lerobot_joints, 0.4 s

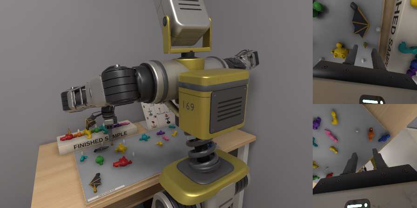R joints 112 72 -124 140 -95 77 -74, 280 -247 191, -1 0 -100, -63 -78 0, 42. L joints 74 23 -94 64 -99 75 118, 536 146 69, -1 0 -100, 97 -26 -1, 39. Torso joints 431. Base. Camera -405 377 516, 83 -48 -27, -51 -86 -4
{"right_j1.pos": 112.2, "right_j2.pos": 71.6, "right_j3.pos": -123.5, "right_j4.pos": 140.5, "right_j5.pos": -94.7, "right_j6.pos": 76.8, "right_j7.pos": -74.0, "right_grip.pos": 39, "left_j1.pos": 74.0, "left_j2.pos": 22.7, "left_j3.pos": -93.5, "left_j4.pos": 63.8, "left_j5.pos": -99.0, "left_j6.pos": 75.4, "left_j7.pos": 117.9, "left_grip.pos": 35, "t1.pos": 431.3, "forward.pos": 0.0, "left.pos": 0.0, "turn_left.pos": 0.0}

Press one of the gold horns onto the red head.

{"right_j1.pos": 88.9, "right_j2.pos": 73.1, "right_j3.pos": -124.1, "right_j4.pos": 137.0, "right_j5.pos": -117.2, "right_j6.pos": 66.8, "right_j7.pos": -60.3, "right_grip.pos": 39, "left_j1.pos": 74.1, "left_j2.pos": 22.8, "left_j3.pos": -93.9, "left_j4.pos": 64.0, "left_j5.pos": -99.1, "left_j6.pos": 75.0, "left_j7.pos": 118.1, "left_grip.pos": 35, "t1.pos": 431.5, "forward.pos": 0.0, "left.pos": 0.0, "turn_left.pos": 0.0}
